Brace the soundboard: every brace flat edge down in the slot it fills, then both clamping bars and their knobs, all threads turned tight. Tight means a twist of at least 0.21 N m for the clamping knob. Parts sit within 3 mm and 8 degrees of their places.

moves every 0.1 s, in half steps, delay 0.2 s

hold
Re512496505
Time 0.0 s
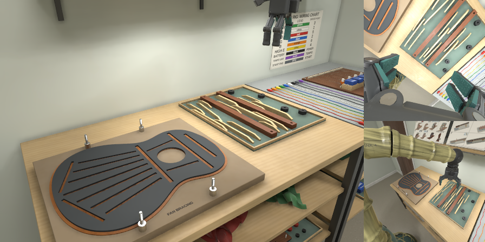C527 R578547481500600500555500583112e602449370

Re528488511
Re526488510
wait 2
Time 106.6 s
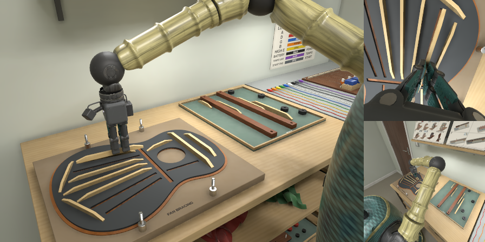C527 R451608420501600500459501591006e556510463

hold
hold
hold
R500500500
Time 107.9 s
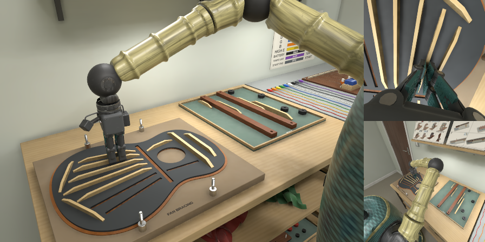C527 R450614420500600500459500591006e554513462

hold
R500500500500500500510
hold
hold
hold
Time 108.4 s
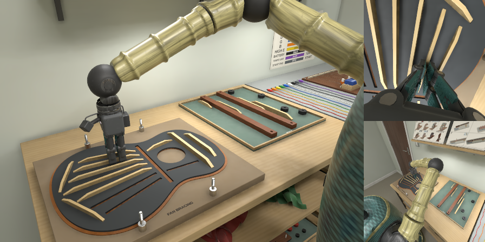C527 R450614420500600500459500591014e554513462

hold
hold
R500482500
R504464502500500500503e512484502
R523458512500506500500e529476513
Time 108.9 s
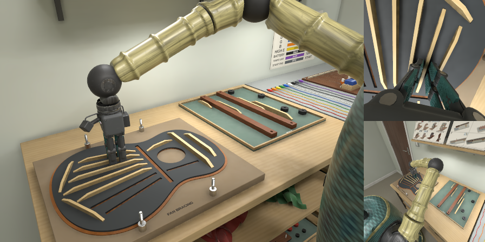C527 R450613420500600500459500591016e554512462

R544466528500512500500e546468524
R567474545500518500500e563464536
R583484553500522500500e574466544
R588492556500524500500e580468545
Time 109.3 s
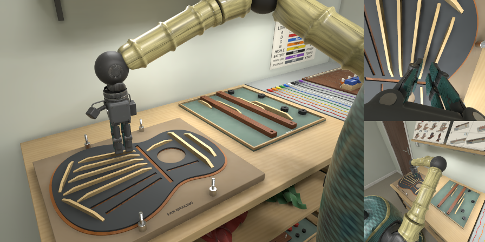C527 R459605426500600500467500594019e564505467

R589496559499526497500e580472541
R589498559499526497500e582474537
R589500559501524498500e583476535
R589500559501524498500e586478534
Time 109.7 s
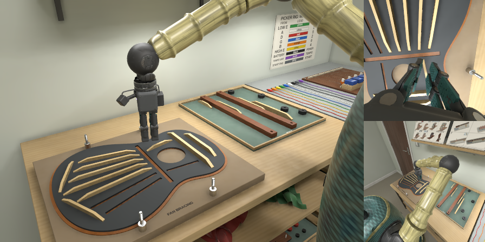C527 R478604438500600500485500599019e582499476

R590500557498526499500e588482531
R590500557498526499500e590484527
R589500559501524498500e589486525
R587500558501524498500e588488522
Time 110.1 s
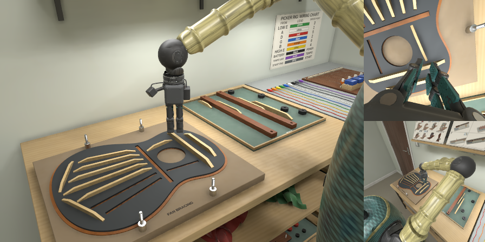C527 R498604451499600500504500600019e602494484

R587498558501524498500e592490519
R589498559501526498500e593494518
R589500559499526497500e594498516
R589500559499524497500e594500511
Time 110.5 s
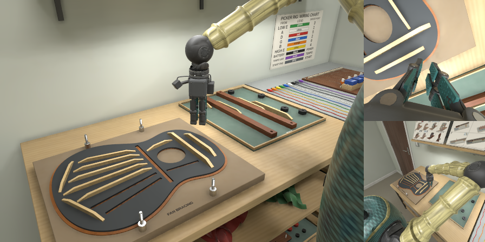C527 R518604464499600500523500597019e623493488

R589500559501524498500e596504508
R589498559501526498500e596506506
R589500559501526498500e597510504
R587500558501524498500e597514502
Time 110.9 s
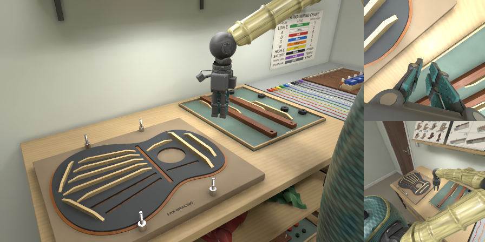C527 R538604477499600500541501591019e645494491

R589498559501524498500e597516497
R589498559501526498500e598520495
R589500559501526498500e597524493
R588500560501524498500e594528489
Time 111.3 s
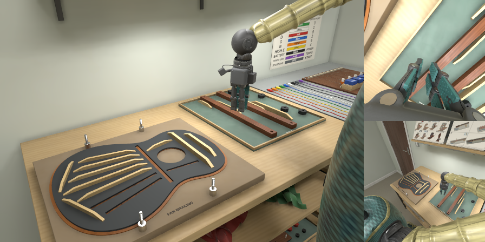C527 R557604490499600500558501582019e668498491

R589500559501524498500e593532486
R589500559501526498500e592538485
R588502560502526496500e587542485
R585506557502524496500e581546484
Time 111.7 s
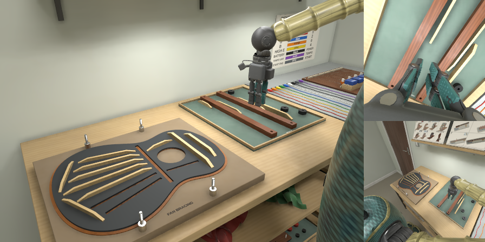C527 R577604502499600499572501569019e690506488

R578510553501522498500e572546484
R562516542501516498500e551538489
R543518530502508496500e531528494
R521516516502504496500
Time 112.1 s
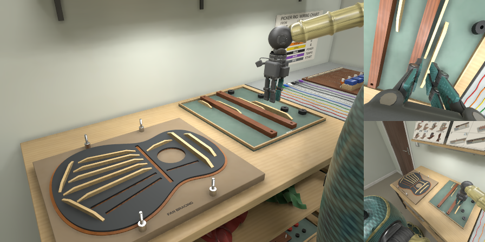C527 R594607513499600499582501557019e706517485

R508510506
hold
R500500500
hold
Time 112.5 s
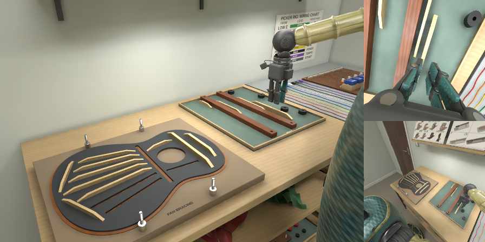C527 R597610516500600500583500556019e708519484

hold
R495520488
R492538477
R493536483
R498522495
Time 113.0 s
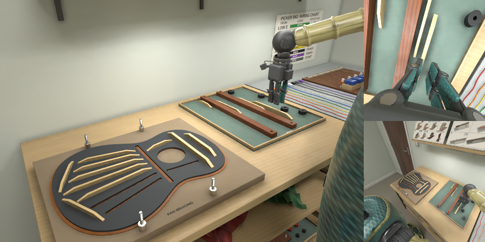C527 R596613514500600500583500556019e707519485

R500514500
R500512500e502512505
Re503510504
hold
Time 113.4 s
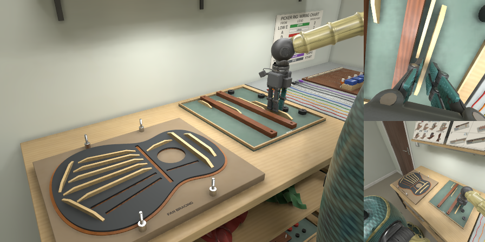C527 R596618513500600500583500556019e706520486

hold
R499500497500500500481
hold
R500500500
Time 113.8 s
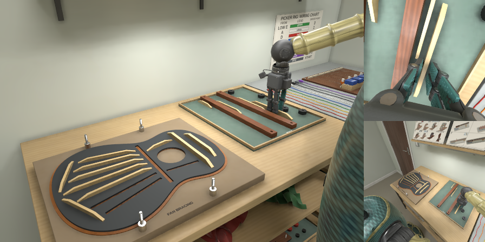C527 R596618513500600500583500556019e706520487

hold
hold
hold
R498476499
R499450497
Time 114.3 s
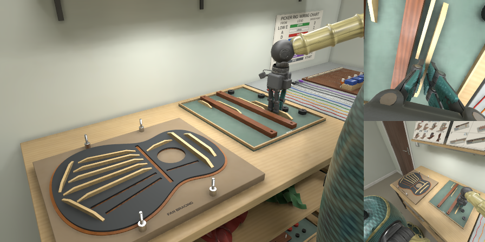C527 R596619513500600500583500556009e706520487

R493434492e507482488
R483430484e497474489
R462434469e474454493
R442442451e452440497
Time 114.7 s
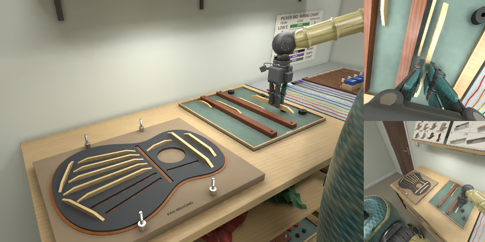C527 R595608512500600500583500556009e707516484

R426458438e433436503
R421476431e425440505
R420490430e418444506
R419496430e413450506
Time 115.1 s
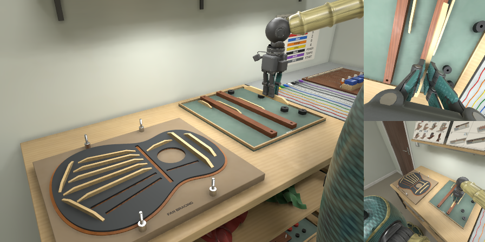C527 R582597501501600501583499556009e693502484

R418500429e410454504
R419502427e407458500
R419500427e406462498
R418500429e404466497
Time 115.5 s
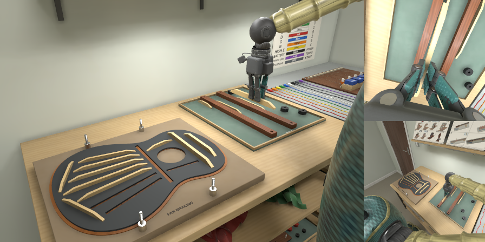C527 R566596487501600501583499556009e677493484

R418500429e402468493
R418502429e402472489
R418500429e401476486
R418500429e401478481
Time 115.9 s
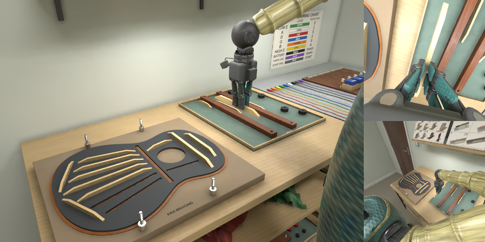C527 R546596470501600501583499556009e649483482

R418500429e402480480
R418502429e404486476
R419502430e405488474
R419500430e407492471
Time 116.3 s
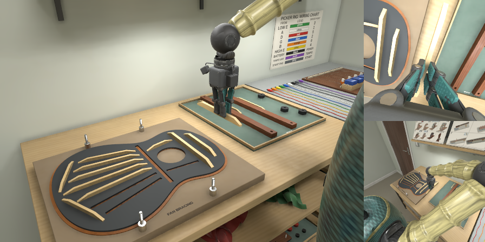C527 R528596454501600500583499556009e627478477

R418500429e406494468
R418502429e408498465
R418500429e412500462
R418502429e412504460
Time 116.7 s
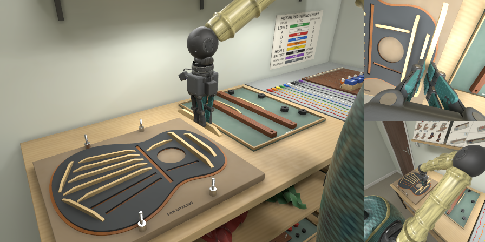C527 R510596439501600500583499556009e606476469

R419506432e412508460
R419514432e413514458
R426530435e412522460
R433544442e418526463
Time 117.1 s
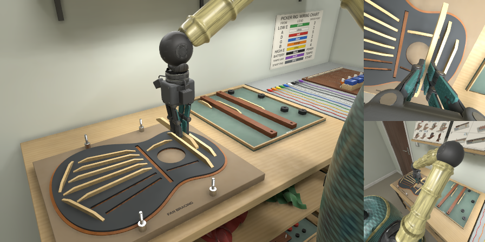C527 R495596425501600500583499556009e591477463

R454548462e438526476
R476546481e461522488
R492532494e480514496
R498516499e491508500
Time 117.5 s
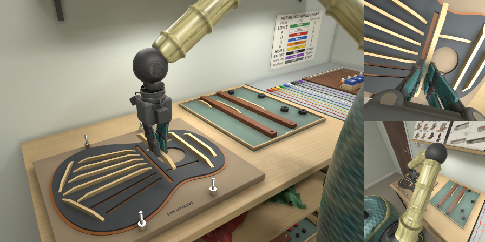C527 R480606413501600500583499556009e572483454

R498506499e497504501
Re498502499
hold
hold
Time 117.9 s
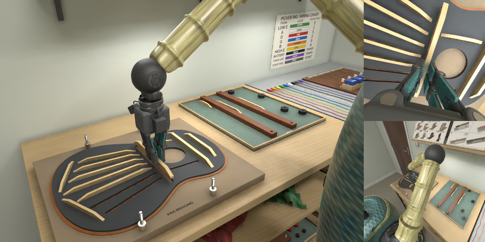C527 R480609412500600500583500556009e571485454

R500508500500502500500
R502516501
R500516500
R500510500
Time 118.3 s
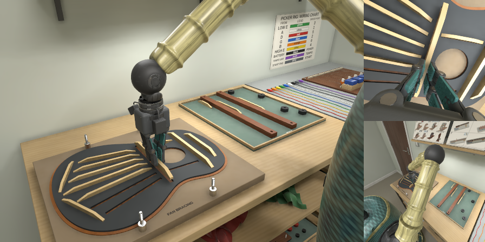C527 R480611412500600500584500555009e570485454

R500508500
R500506500
R500504500
hold
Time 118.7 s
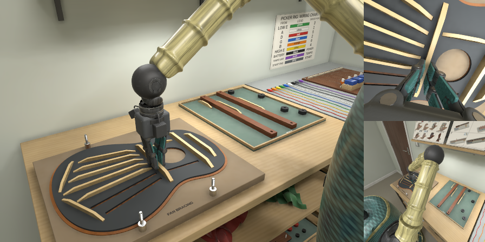C527 R480613412500600500584500555009e569486454

hold
R500500500500500500510
hold
hold
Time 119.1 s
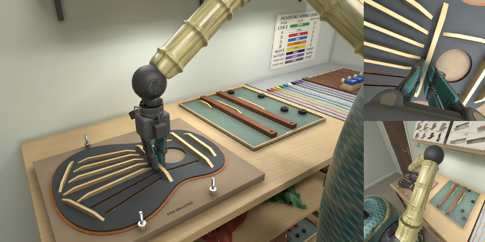C527 R480613412500600500584500555014e569486454

hold
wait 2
R500480500e509494505
R502462505500500500493e519488508
R509460525e532488517
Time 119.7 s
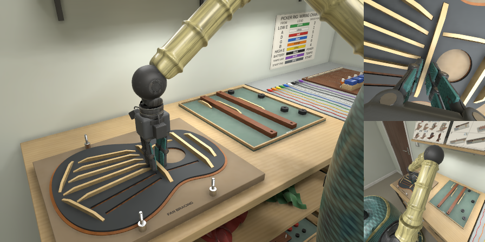C527 R480612413500600500584500555019e570485454

R517470550e541492529
R524480574e550498542
R532488589e554504547
R534496598e556508548
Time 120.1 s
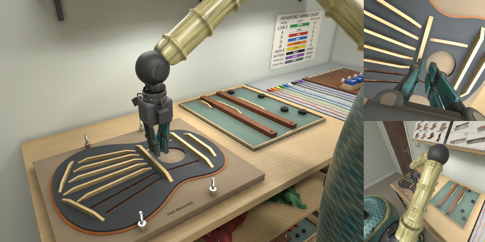C527 R483605423500600500584500555012e578483460

R532498597e554510547
R532498597e553512546
R532500597e553514544
R532500597e553516542
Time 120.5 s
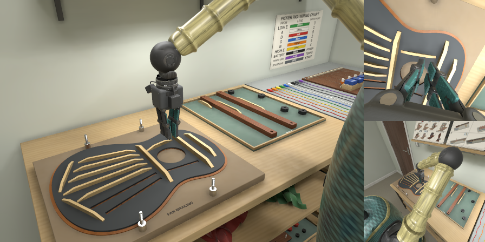C527 R490604442500600499584501555012e588485468

R532500597e550516538
R531498598e549516535
R531500598e548518533
R532500597e548518530
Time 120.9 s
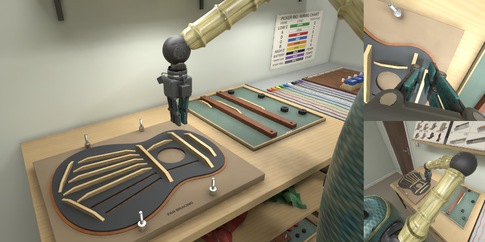C527 R498604466500600499584500555012e603489480

R532500597e546520529
R532498597e544520528
R532498597e540520526
R532500597e539522525
